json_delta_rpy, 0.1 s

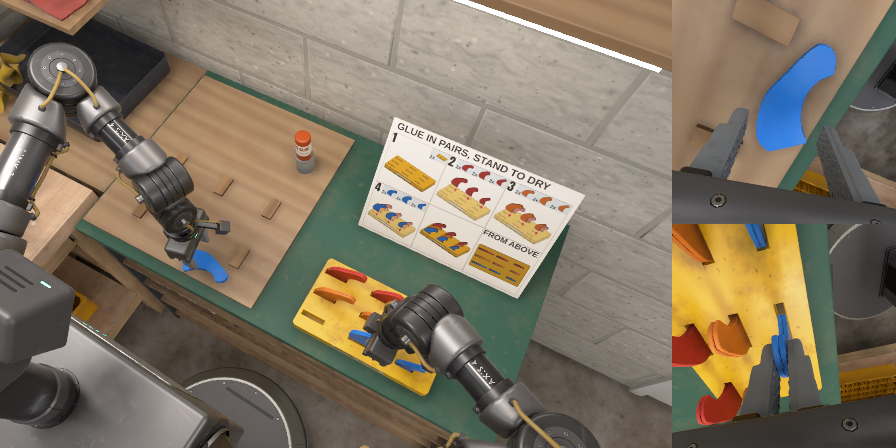R 401 -283 125, -1 24 -97, -100 -4 0, 9. L 381 162 77, 0 0 -100, -96 -27 0, 59. Base. Camera 160 -327 1116, 38 22 -90, 51 -86 1

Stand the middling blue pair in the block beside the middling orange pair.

{"right": {"position": {"x": 0.4, "y": 0.1, "z": -5.7}, "grip": 0.07}, "left": {"position": {"x": 0.7, "y": -0.2, "z": -9.5}}}
